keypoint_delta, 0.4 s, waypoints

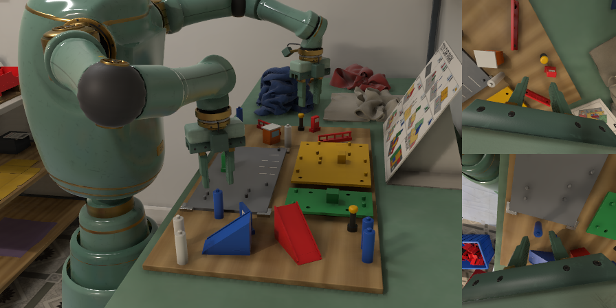R -46 438 929, 1 100 0, 96 -1 27, 40. L 209 425 1409, -1 100 -1, 86 1 51, 42. Base. Camera 1338, -2 38 92, 100 4 0

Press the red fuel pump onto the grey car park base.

R500500500 L519515521497501507508501493 B500500500
